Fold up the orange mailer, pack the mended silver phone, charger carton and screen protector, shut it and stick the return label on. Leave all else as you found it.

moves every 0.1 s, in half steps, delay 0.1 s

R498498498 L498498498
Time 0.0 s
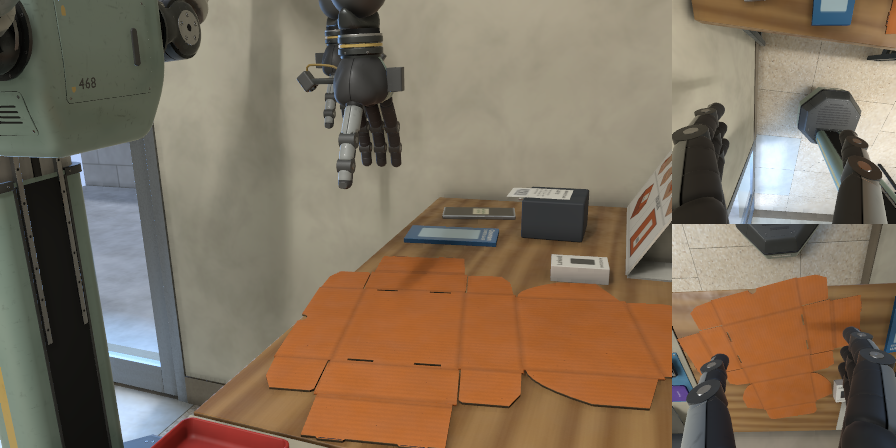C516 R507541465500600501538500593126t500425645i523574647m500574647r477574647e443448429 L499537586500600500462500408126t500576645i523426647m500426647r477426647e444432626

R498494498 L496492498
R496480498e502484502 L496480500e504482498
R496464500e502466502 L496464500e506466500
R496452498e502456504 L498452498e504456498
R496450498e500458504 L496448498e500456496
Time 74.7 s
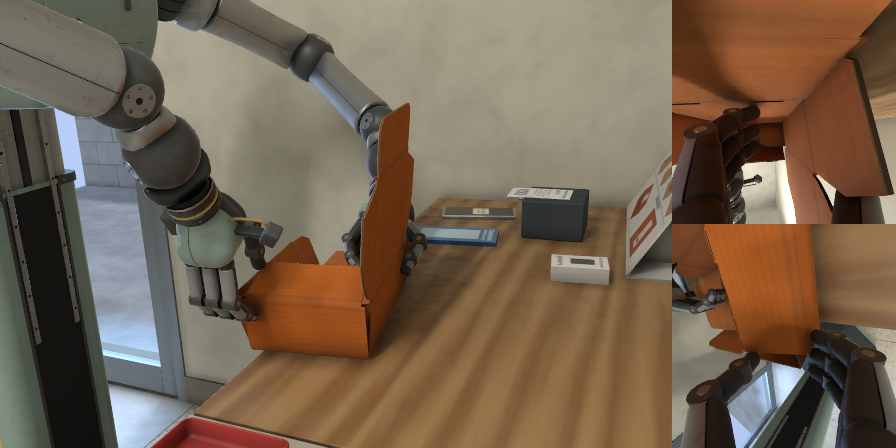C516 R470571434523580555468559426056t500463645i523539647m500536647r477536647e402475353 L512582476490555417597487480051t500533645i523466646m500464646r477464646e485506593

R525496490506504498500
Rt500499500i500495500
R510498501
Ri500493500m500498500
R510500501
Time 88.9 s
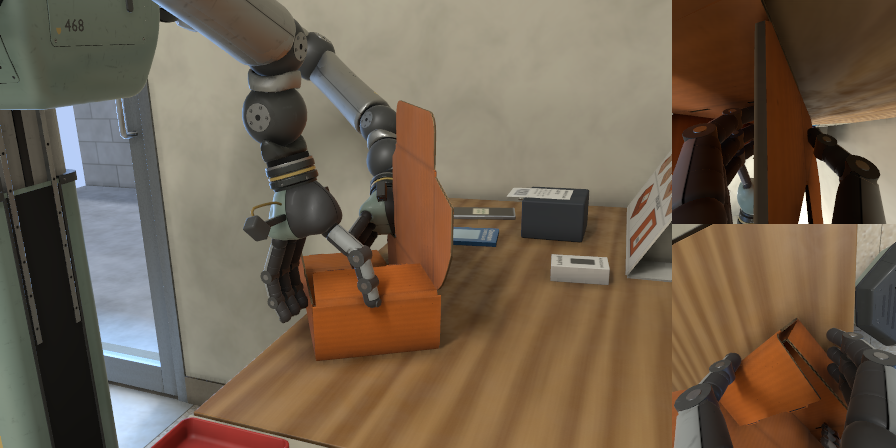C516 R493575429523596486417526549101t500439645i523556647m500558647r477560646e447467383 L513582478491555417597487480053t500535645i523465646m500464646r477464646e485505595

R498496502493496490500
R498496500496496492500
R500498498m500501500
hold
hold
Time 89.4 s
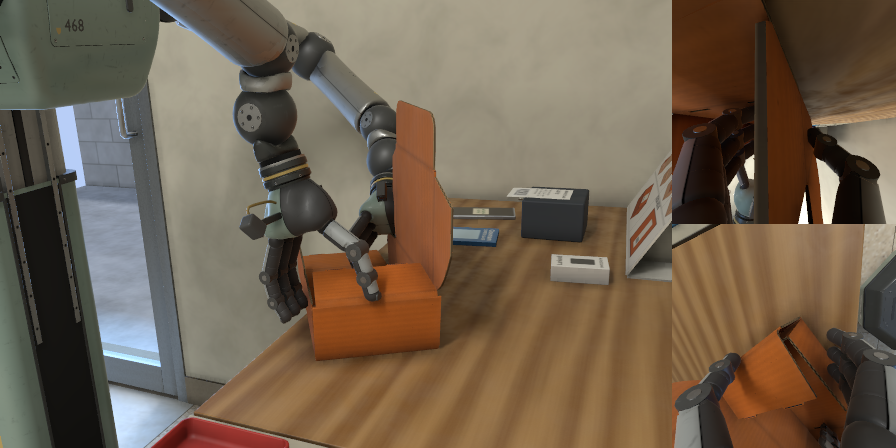C516 R493574430528595484417532546102t500439645i523556647m500558647r477560646e448467384 L513582478491555417597487480053t500535645i523465646m500464646r477464646e485505594

R498500504
R497498512500498498500
R497500516
R499500516
R499502518500502502500
R499504518502502504500t500501500
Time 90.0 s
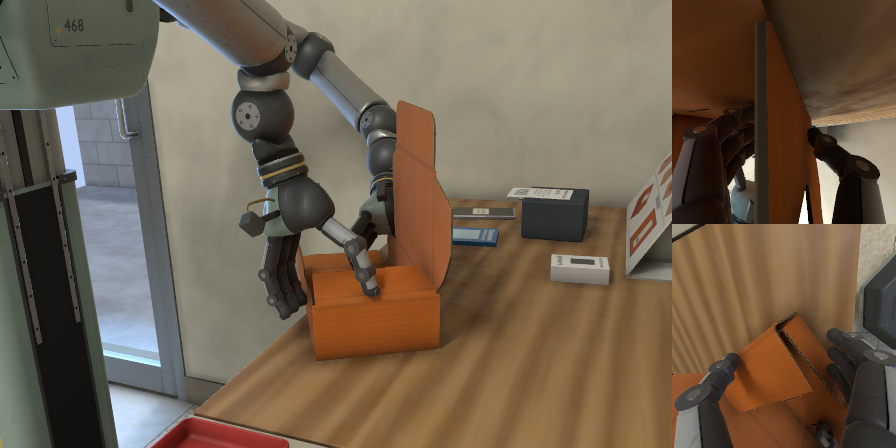C516 R492574433529594483417533545102t500438645i523556647m500559647r477559646e450467387 L513582478491555417597487480053t500535645i523465646m500464646r477464646e485505594

R497504518504504506500
R497506518504504506500
hold
R498504504502500502500
hold
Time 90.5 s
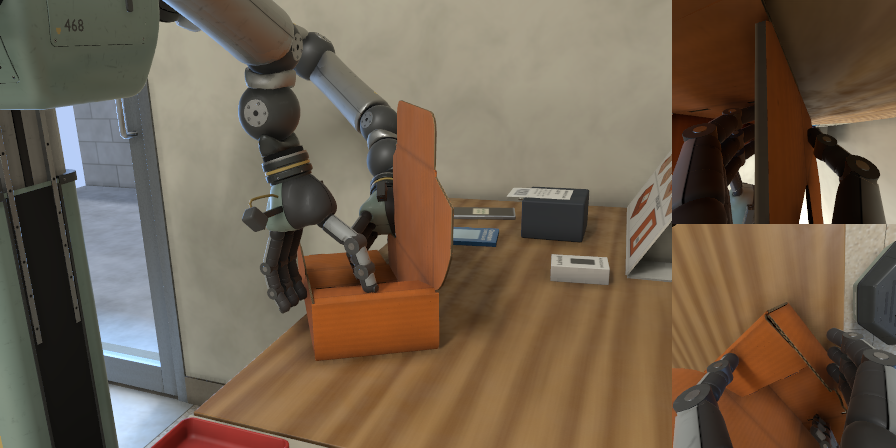C516 R492574437525595484417530548104t500437645i523556647m500559647r477559646e451468389 L513582478491555417597487480053t500535645i523465646m500464646r477464646e485505594

hold
R499506510507504510500
R499512520511506517500
R500518526515506521500
R499526524517504525500
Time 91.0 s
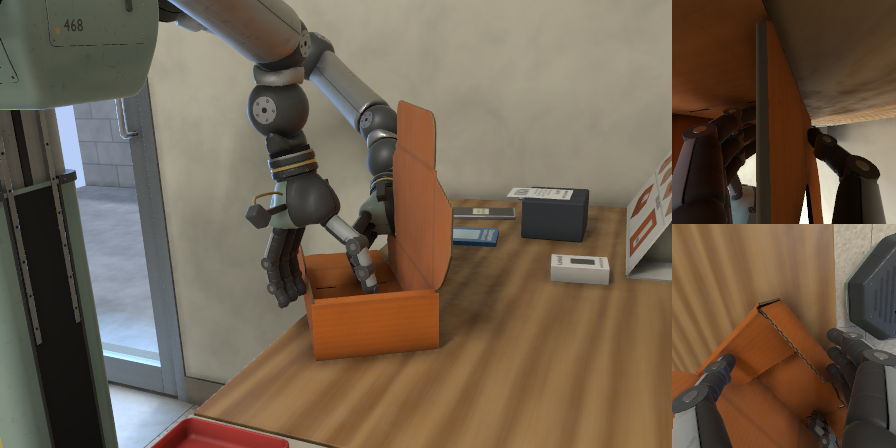C516 R491575441516598489417520552106t500435644i523556647m500559647r477559646e452469391 L513582478491555417597487480053t500535645i523465646m500464646r477464646e485505594

R501530512521502525500
R500540504525502525500
R499548490523502525500
R501554480521502525500
R503532482515502517500
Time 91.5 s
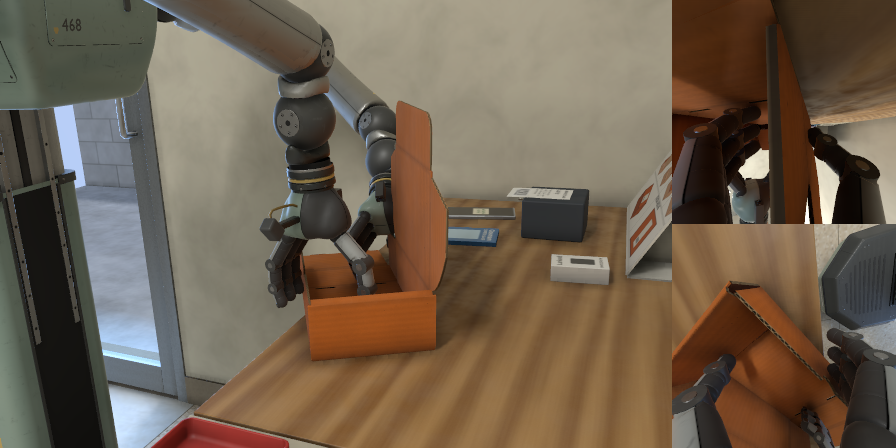C516 R491582442501600504415499553104t500437644i523556647m500559647r477561646e451475389 L513582477490555417597487480053t500535645i523465646m500464646r477464646e485505594

R500506492
R498500496504502504500
hold
hold
R502508492492500506500
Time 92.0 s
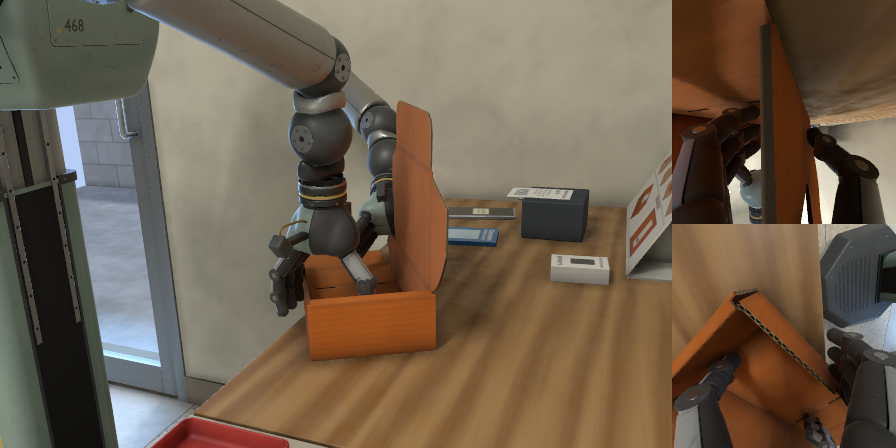C516 R491583442498600507416494553101t500439645i523556647m500559647r477561646e450476388 L513582477490555417597487480053t500534645i523465646m500464646r477464646e485505594

R501514488485500511500
R503512486486502509500
R503508484490502505500
R503506480492502504500
R503506480494502504500
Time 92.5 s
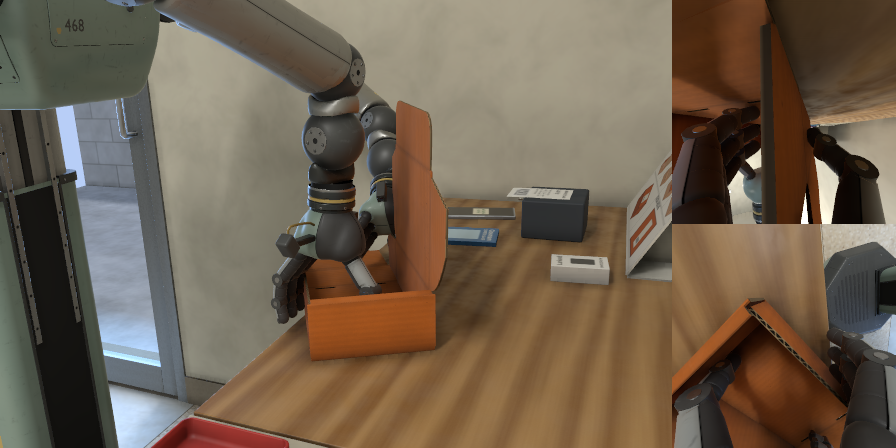C516 R492586438491600497416494553101t500440645i523556647m500559647r477562645e454476395 L513582477490555417597487480053t500534645i523465646m500464646r477464646e485505594

R503504486
hold
hold
R503504486
R503504484
R503508484500504502500
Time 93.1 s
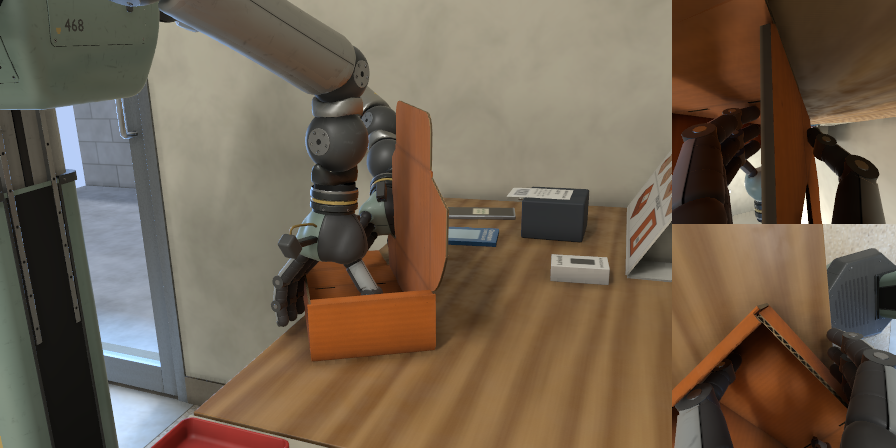C516 R492586437490599496415494553100t500440645i523556647m500559647r477562645e455476395 L513582477490555417597487480053t500534645i523465646m500464646r477464646e485506594

R503510486500504504500
hold
R501508488
R502508496502504500500
R500506502504504496500
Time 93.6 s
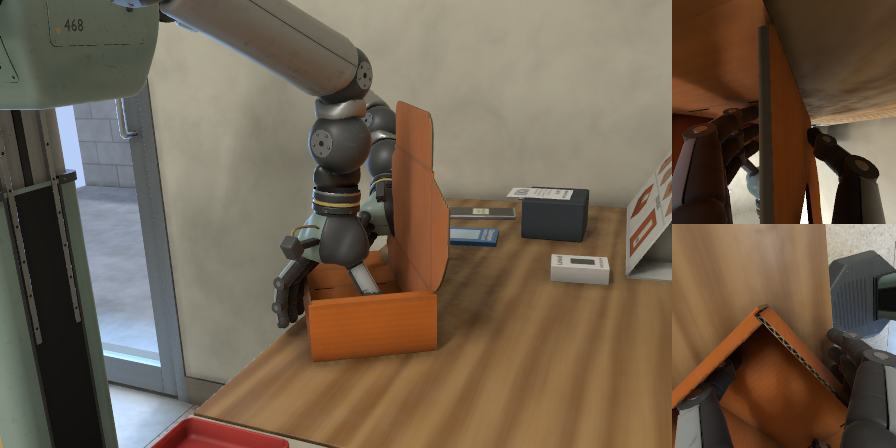C516 R492586437489599496415493553100t500441645i523556647m500559647r477564644e455477396 L513582477490555417597487480053t500535645i523465646m500464646r477464646e485506594

R498504508506504494500
R497502514506504494500
R497498518506502494500e498498494
R497496516506502494500e498494494
R499496510e498498496
